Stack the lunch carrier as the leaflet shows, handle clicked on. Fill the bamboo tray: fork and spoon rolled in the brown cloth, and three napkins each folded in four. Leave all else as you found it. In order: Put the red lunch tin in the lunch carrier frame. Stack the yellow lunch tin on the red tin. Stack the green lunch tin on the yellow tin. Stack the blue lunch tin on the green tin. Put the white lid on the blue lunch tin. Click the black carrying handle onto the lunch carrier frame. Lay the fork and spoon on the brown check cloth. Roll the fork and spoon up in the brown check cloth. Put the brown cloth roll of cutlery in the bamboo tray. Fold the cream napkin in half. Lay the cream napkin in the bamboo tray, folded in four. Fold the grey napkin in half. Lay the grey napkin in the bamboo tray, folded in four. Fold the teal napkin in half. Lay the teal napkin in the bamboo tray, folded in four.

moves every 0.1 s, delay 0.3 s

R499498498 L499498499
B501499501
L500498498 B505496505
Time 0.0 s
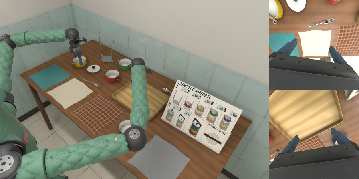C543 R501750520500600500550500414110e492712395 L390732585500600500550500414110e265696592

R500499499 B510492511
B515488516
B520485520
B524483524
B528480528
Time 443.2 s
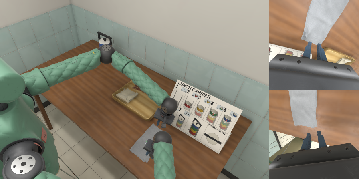C543 R515767406479596519589527464023e506701272 L532766457486598513411482541020e447681533

R506497497500492497503 L491498505499491497500
R507497497499492496500 L490498504498492497500
R507498497499492496500 L490498504498492497500
R507498497500492497500 L490498505499491497503
R507498497500492497500 L491497505499491497500
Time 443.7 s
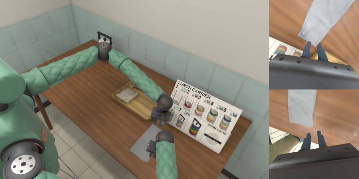C543 R519767404481597515595522478026e507700273 L528766459489599509404487525024e443681539

R507497497499492497500 L491497504498491498500
R507497497499492497500 L491498505498491498500
R507497498500492496503e503497505 L491498505499491497500
R507498497500492496500 L491497505499492497500
R506498497499492497500 L491497504499492497503
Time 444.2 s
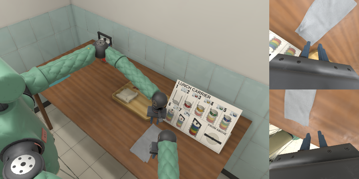C543 R523767403484598512598517491026e507700273 L524765462493600505401492511027e438681544

R506498497499492497500 L491498504498491497500
R506498498500493497500 L492497504498492498500
R505498498500494498500 L493498504499494498500
R503498498499496498500 L495498503500496498500
R502498499500497498500 L495498502500497499500e500501500
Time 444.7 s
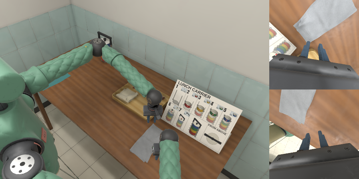C543 R528766401489599509599511507029e507698273 L520765464498600501400498494030e433681550

R500498500 Le502500498
hold
hold
hold
hold
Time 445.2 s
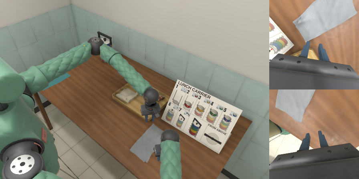C543 R530766400491599509599508514029e507698273 L518765465500600500401500487030e430680552

R499499502500498500500 L498500500500498500500
R499500505500497500503 L497501499500496500500
R499500507500496499500 L496501498500495500500
R499501508500494499500 L496502497500495499503
R500501510500493499500 L495504497500493499500
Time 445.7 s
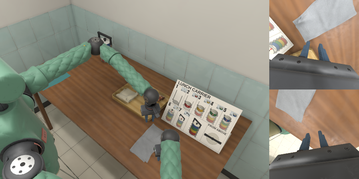C543 R530766401491599509598508516029e508698274 L517765465500600500401500484030e430680552

R500502512501492499500e508502515 L493504496499491500500
R500502513501491499500e508502515 L493505496499491500500
R500502513501491499503e508502515 L493505496500491500500
R499502513501491499500e508504516 L494505496500491500500
R499502513501491499500 L494504495500491500500
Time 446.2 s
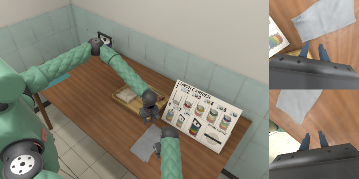C543 R531768407491599508595506530032e510699279 L515768463500600500405500470033e430682552

R500502512501491499500 L494504496500491500500
R501502512501491499500 L494504496500491500503
R500502513501491499500 L493504496500491500500
R499502514500491499503 L493505495500491500500
R499503514500491499500 L494505495500491500500
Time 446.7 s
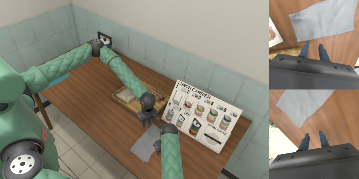C543 R531770413491599509589504546033e514700285 L512771460500600500411500454033e431684552

R499504514501491499500 L494506495500491500500
R499507514501491499500 L494508494500491500500
R497509516501491499500 L495511493500491500500e507508494
R496512518501491499500 L496514491500491499500
R496514518501492499500 L497516490500492499500
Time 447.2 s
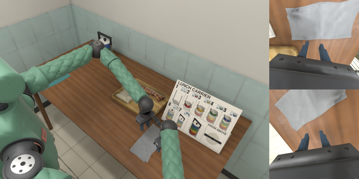C543 R532773421491599508579502561036e517702293 L509775457500600500421500439036e431686551

R496513517501493499500 L497515491500493500500
R496511514501494499500 L497513492500493500500
R496508511500495500500 L497509494500495500500
R497506508500497500500e504502514 L498506496500497500500
Re503500510 L499502498
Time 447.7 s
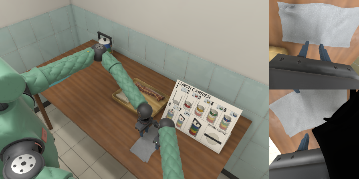C543 R530780429491599508570500571036e519706300 L508783453500600500430500429036e434690548

L499500499499499500500
hold
hold
hold
R499499501500499500500 L499501501
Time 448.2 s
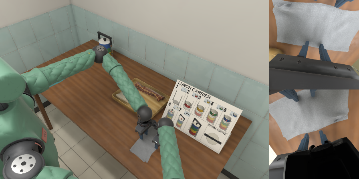C543 R530783432491599508568500574036e520706304 L508786451500600500433500426036e435693547

L499503500
L499504500
R498498500 L499503500
L499501500
hold
L498499500
